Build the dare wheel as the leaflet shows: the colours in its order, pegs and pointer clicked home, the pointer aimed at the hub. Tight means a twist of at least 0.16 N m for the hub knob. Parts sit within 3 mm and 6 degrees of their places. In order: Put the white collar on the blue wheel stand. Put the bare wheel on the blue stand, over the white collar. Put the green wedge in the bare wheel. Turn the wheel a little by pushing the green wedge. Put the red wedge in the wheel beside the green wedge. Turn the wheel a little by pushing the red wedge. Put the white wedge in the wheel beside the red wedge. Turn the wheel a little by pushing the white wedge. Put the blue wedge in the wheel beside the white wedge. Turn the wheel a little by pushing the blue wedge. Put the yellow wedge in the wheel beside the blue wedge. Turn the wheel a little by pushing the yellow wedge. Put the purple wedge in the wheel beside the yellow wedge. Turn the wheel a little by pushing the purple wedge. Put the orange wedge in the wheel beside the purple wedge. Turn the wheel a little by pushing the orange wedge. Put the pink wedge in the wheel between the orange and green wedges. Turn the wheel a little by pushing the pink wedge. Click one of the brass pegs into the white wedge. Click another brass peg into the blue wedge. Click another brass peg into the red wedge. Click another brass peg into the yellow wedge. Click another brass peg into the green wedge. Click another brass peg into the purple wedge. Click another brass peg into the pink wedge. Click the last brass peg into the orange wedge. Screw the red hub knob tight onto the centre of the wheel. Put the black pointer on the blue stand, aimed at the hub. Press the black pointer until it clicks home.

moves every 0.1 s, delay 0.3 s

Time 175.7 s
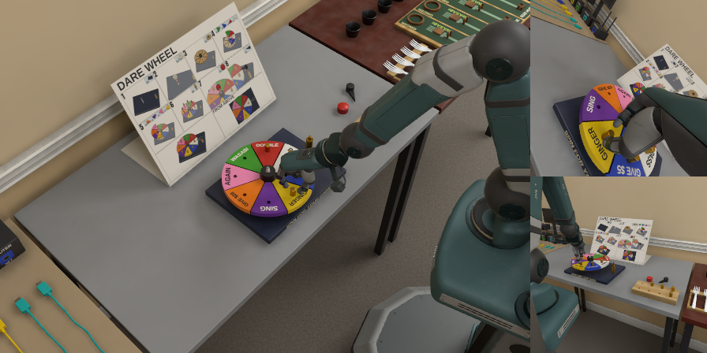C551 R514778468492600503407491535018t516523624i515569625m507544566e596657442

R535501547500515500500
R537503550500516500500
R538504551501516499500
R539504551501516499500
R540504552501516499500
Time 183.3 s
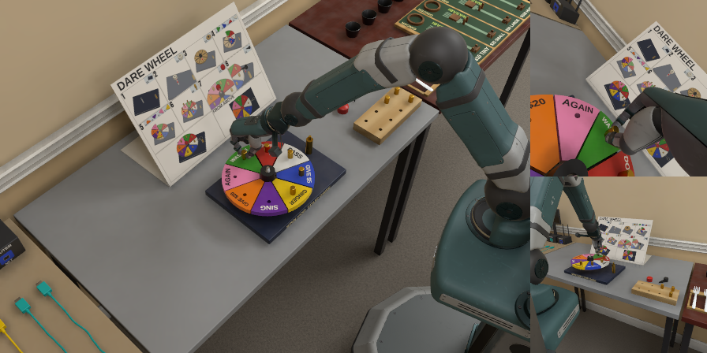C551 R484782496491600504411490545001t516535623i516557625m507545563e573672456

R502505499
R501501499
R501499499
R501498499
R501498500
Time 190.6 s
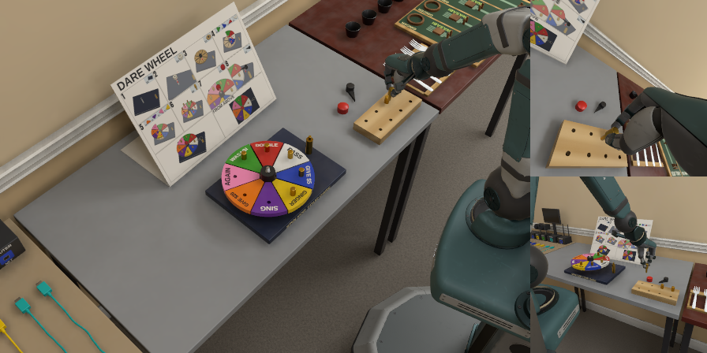C551 R574766531497600509459491591002t515533624i516557625m507545563e615653445

R453500457499484501500
R453501456499484501500
R452501456500483501500
R452500456500483501500
R452500455499484501500
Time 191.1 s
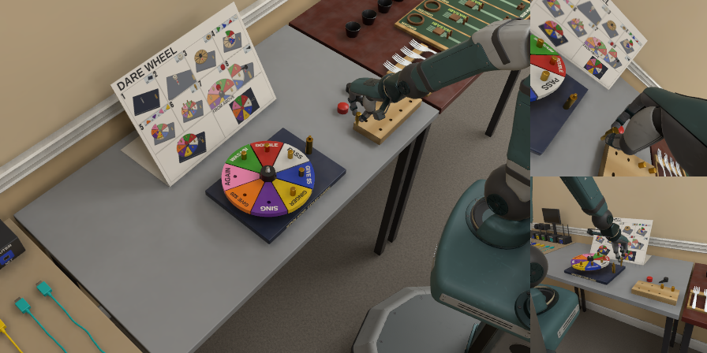C551 R553766512495600507437491577002t515533624i516557625m507545563e614653441

R453501455499484500500
R453501455499484500500
R454501454499485501500
R454500454499486501500
R454501455500486501500
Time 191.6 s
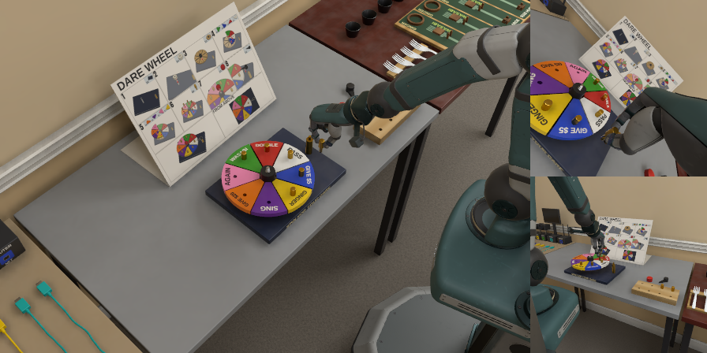C551 R526767487494600505415492552002t515533624i516557625m507545563e607654440

R458509459500488501500
R466518465499491501500
R479522478499495501500
R490521490
R497513496500499500500
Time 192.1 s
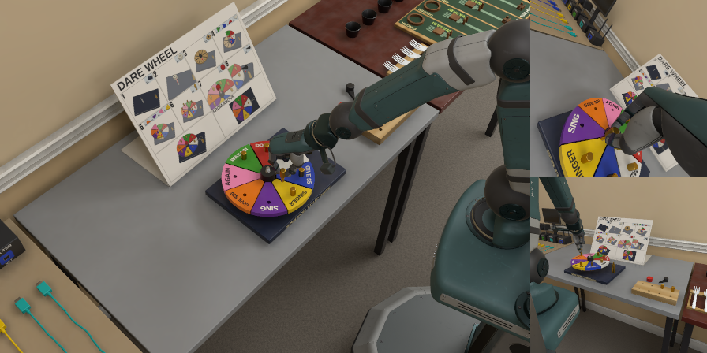C551 R504769466492600503405492530002t515533624i516557625m507545563e594657440

hold
hold
hold
R500502500
R499504500
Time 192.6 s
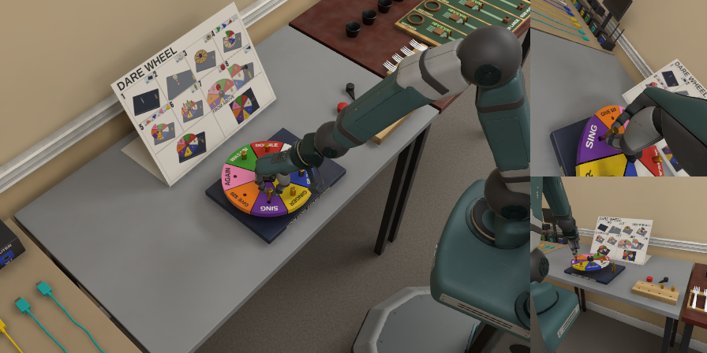C551 R500776462492600502404492527002t515533624i516557625m507545563e588659441

R499504500
R500504500
R500504500
R500504500
hold
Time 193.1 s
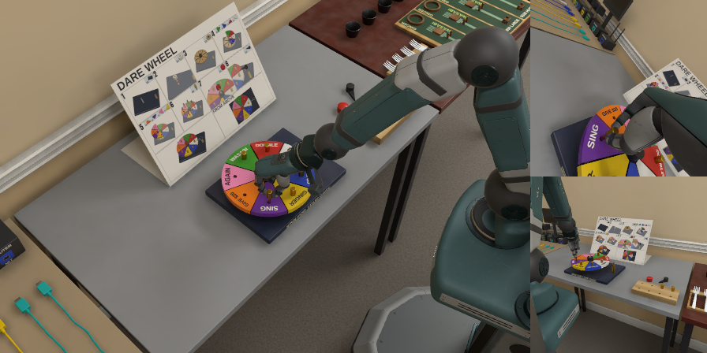C551 R500777462492600502404492527002t515533624i516557625m507545563e587660441

R500501500
hold
hold
R500503499t503518494i503484494
R500506499t504527489i505475488
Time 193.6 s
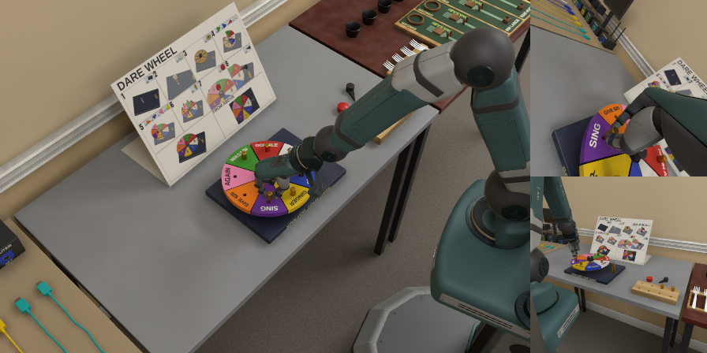C551 R500779462492600502404492527002t515533624i516557625m507545563e586660442

R501508499500500500500t505531486i506471485
R501510499t505531486i506470484
R500511500
R500510500
R501512500
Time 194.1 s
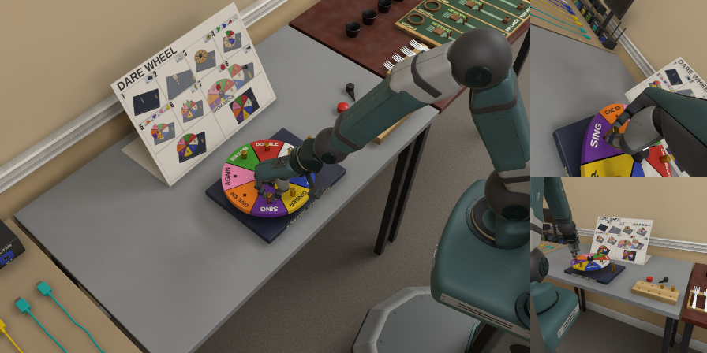C551 R500780461492600502404491527001t515535624i516557625m507545563e584661442

R501516500
R501515500
hold
R501505500
R501501500
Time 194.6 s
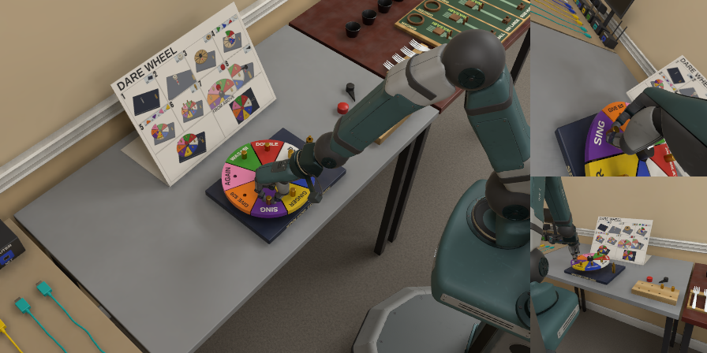C551 R499784461491600502404491527001t515535624i516557625m507545563e582662443

R501499500
R501498500
R500498500
hold
hold
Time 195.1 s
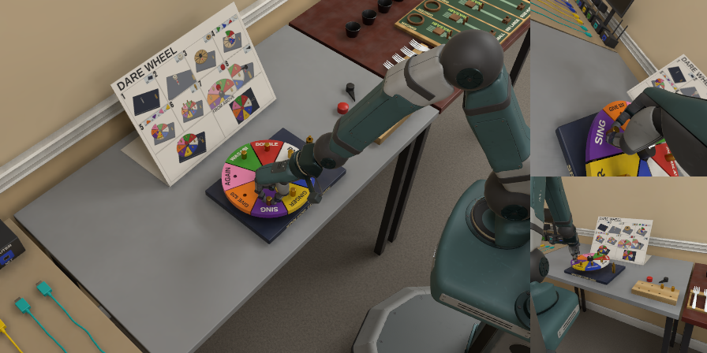C551 R500783461492600502404491527001t515535624i516557625m507545563e583662443

R500499500t503523491i505476489
R500498500t501508497i502492497
R500496500t500499500i500501500
R500494500t500497500i500503500
R500490500t500495500i499504500
R501487500t500488500i499513499m500498503
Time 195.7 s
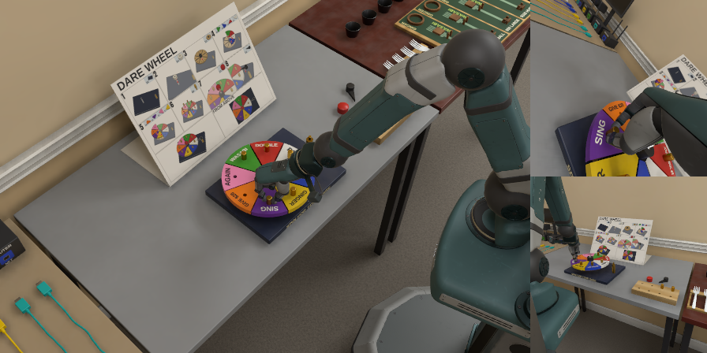C551 R500783461492600502404492527002t515534624i516558626m507545563e583662442

R505485505500501500500t500491500m500497505
R511485512500504500500i500508500m499500506
R522487525500507500500m499500506
R532490537500511500500m500501506
R538495544500513500500i500499500m500500502
